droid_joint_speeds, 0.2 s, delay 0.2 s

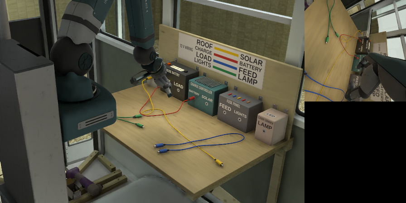R joints -11 31 139 -32 -53, 495 68 193, 37 -42 -83, 62 78 -12, 30, tips 16 16 107, 16 78 107, 6 43 74. Torso joints 834. Base. Camera -416 -890 806, 58 68 -44, 76 -65 1

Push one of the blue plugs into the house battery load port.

[-0.03, 0.68, 0.07, -0.74, 0.02, 0.69, 0.000, 0.000, 0.000, 0.000, 0.000, 0.000, 0.000, 0.000, 0.000, 0.000, 0.000, 0.000, 0.00]
